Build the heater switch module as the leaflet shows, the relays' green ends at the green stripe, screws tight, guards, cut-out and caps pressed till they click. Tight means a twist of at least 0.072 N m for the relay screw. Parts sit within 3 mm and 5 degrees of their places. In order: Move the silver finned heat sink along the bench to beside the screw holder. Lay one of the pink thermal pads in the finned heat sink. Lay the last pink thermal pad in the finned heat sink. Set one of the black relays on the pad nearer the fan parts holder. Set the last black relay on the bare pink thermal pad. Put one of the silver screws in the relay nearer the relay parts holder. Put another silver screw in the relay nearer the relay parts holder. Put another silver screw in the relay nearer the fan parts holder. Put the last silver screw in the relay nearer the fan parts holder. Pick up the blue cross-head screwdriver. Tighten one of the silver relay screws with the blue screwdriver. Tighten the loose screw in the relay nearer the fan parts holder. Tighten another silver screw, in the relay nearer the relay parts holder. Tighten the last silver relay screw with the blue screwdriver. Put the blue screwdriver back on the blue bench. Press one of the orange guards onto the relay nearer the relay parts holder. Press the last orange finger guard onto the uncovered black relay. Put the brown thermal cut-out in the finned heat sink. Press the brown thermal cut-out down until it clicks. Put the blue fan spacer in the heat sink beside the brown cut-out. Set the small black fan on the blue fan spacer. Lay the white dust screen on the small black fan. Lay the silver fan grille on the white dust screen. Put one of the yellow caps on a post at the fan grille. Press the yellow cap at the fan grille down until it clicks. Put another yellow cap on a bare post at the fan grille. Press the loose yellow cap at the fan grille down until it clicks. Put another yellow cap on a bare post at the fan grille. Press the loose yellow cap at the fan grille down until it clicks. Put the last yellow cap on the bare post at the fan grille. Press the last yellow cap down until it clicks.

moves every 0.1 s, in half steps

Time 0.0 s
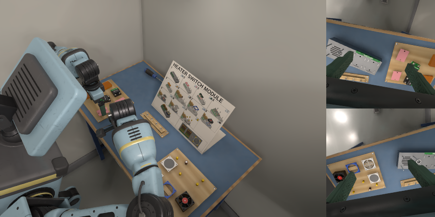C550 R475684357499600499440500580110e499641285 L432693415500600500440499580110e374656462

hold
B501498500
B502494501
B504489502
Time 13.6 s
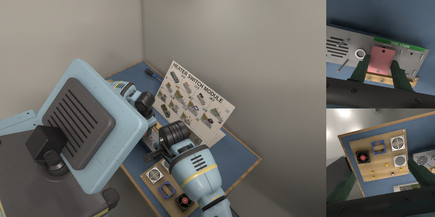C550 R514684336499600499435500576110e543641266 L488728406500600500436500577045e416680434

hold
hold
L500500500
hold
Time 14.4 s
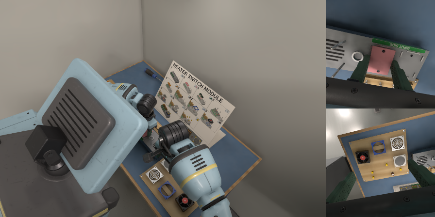C550 R514684336500600499435500576110e543641266 L487731406494600502436495577045e418681433

L498508501502500508500
L498510501
L502508499
L506502499
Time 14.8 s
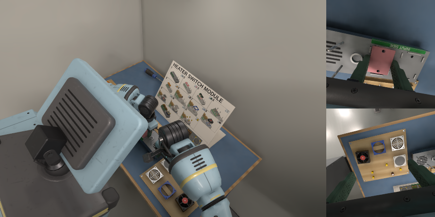C550 R514684336500600499435500576110e543641266 L487732407492600502436493577045e419682432

L509502500
L504502500500500496500
L504504500498500492500
L502504499498500492500
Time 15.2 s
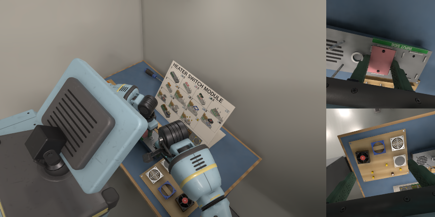C550 R514684336500600499435500576110e543641266 L488732407495600502436495577045e419682432

L502504499498500492500
L502504499498500492500
L500502500
hold
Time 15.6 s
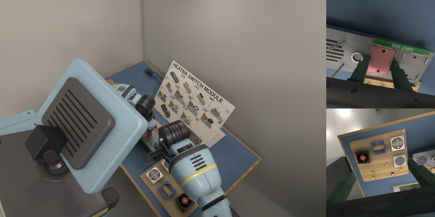C550 R514684336500600499435500576110e543641266 L488733407499600501436499577045e416683433

L497500499499500498500
hold
hold
hold
hold
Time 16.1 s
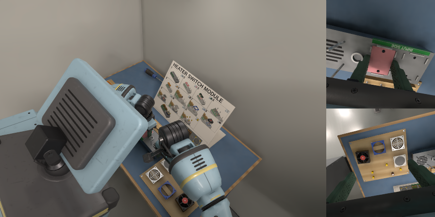C550 R514684336499600499435500576110e543641266 L487733407500600500436500577045e416683433

L500502500500500500506
hold
L500498500
L498486501
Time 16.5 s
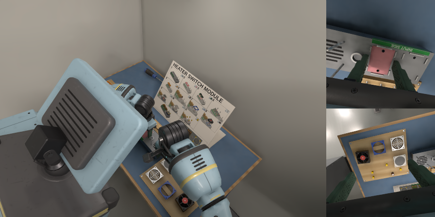C550 R514684336499600499435500576110e543641266 L487732407500600500436500577051e416683433

L493470504
L466464521500502500500
L435468540500504500500e432480526
L410482556500504500500e406482529
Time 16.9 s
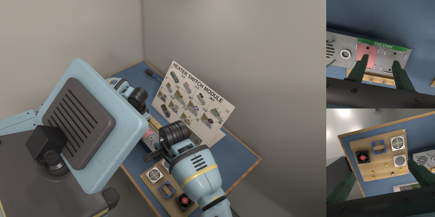C550 R514684336499600499435500576110e543641266 L478725413500600501437500578051e408680437

L398496560500506500509
L393502563498508501500
L395502562499506503500
L398500563501506502500
